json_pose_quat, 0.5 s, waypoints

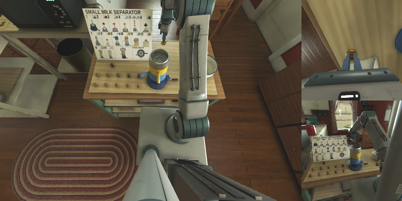R 672 94 117, 0 -1 -100, -98 20 0, 11. Base. Head 3 69. Camera -20 153 679, 36 2 -93, 5 -100 0
{"arm": {"position": [0.672, 0.094, 0.117], "rotation": [0.003, 0.631, -0.775, 0.005], "gripper": 0.011}, "base": [0.000, 0.000, 0.000], "head": [0.053, 1.201]}

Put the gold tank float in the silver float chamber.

{"arm": {"position": [0.545, 0.103, 0.254], "rotation": [0.005, 0.370, -0.929, 0.003], "gripper": 0.008}}
